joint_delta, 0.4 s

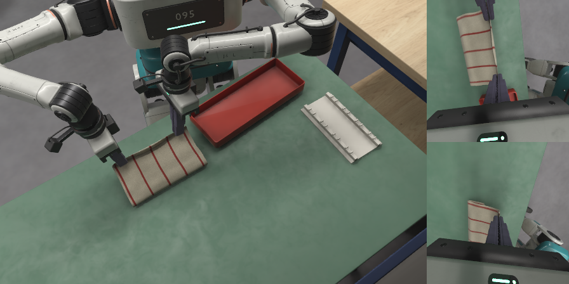R joints 113 60 -102 114 -71 88 -55, 399 -242 925, -3 12 -99, -95 -31 -1, 2. L joints 103 5 -88 102 100 -84 25, 347 -82 924, 4 -12 -99, -95 -32 -1, 2. Torso joints 277. Camera 922 -88 1763, -52 9 -85, 24 97 -5

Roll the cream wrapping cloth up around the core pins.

R468539474556457462510501 L466484469535457533546501 T501
